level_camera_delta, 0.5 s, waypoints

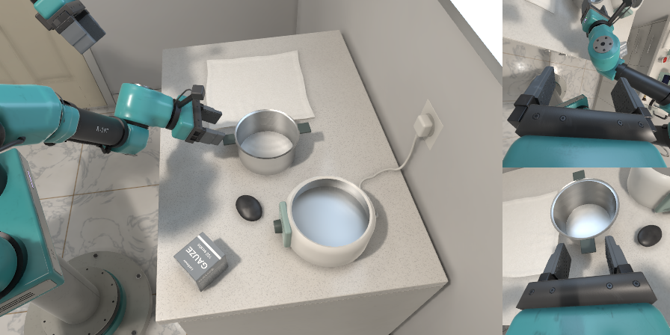R -114 676 606, 82 57 12, 15 0 -99, 58. L -355 469 676, 55 79 -28, 16 -43 -89, 94. Camera 806, -3 81 58, 100 4 0

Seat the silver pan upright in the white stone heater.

R521554505500499500500 L500500500
